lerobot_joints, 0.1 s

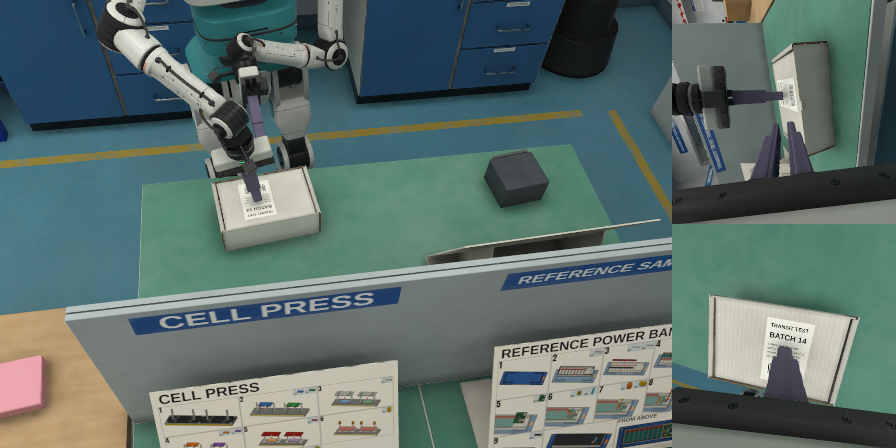R joints 102 19 -123 64 120 -64 40, 585 -128 102, 2 14 -99, -8 -99 -14, 0. L joints 17 -1 -71 113 -46 -86 -32, 447 -74 143, 93 -9 -35, -34 4 -94, 12. Torso joints 397. Base. Camera 1521 -310 1272, -55 23 -81, 35 94 3
{"right_j1.pos": 102.0, "right_j2.pos": 18.8, "right_j3.pos": -122.9, "right_j4.pos": 64.4, "right_j5.pos": 120.5, "right_j6.pos": -64.3, "right_j7.pos": 40.4, "right_grip.pos": 0, "left_j1.pos": 17.5, "left_j2.pos": -1.1, "left_j3.pos": -71.3, "left_j4.pos": 112.6, "left_j5.pos": -46.3, "left_j6.pos": -86.2, "left_j7.pos": -32.0, "left_grip.pos": 9, "t1.pos": 397.3, "forward.pos": 0.0, "left.pos": 0.0, "turn_left.pos": 0.0}

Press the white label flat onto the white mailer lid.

{"right_j1.pos": 102.8, "right_j2.pos": 20.7, "right_j3.pos": -123.5, "right_j4.pos": 70.0, "right_j5.pos": 118.9, "right_j6.pos": -62.2, "right_j7.pos": 43.6, "right_grip.pos": 0, "left_j1.pos": 17.5, "left_j2.pos": -1.2, "left_j3.pos": -71.2, "left_j4.pos": 112.5, "left_j5.pos": -46.3, "left_j6.pos": -86.1, "left_j7.pos": -32.0, "left_grip.pos": 9, "t1.pos": 397.4, "forward.pos": 0.0, "left.pos": 0.1, "turn_left.pos": 0.0}
